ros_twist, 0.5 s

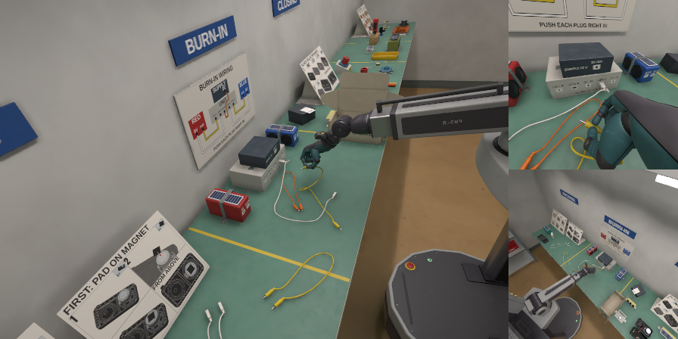R 680 -106 94, 26 46 -85, 66 -73 -19, 0, tips 18 38 104, 19 56 104, 7 32 70, -8 28 64, -17 31 56. Base. Camera 553 820 785, 29 -76 -58, -96 -25 -15

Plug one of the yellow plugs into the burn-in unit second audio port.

twist: {linear: {x: 0.068, y: -0.195, z: -0.038}, angular: {x: 0.11, y: 0.16, z: -1.10}}
gripper: {position: 0.000}
thumb: {thumb_x: 0.000, thumb_y: 0.000, thumb_z: 0.000}
index: {index_x: 0.000, index_y: 0.000, index_z: 0.000}
middle: {middle_x: 0.000, middle_y: 0.000, middle_z: 0.000}
ring: {ring_x: 0.000, ring_y: 0.000, ring_z: 0.000}
little: {little_x: 0.000, little_y: 0.000, little_z: 0.000}
cmd_vel: {linear: {x: 0.000, y: 0.000}, angular: {z: 0.000}}
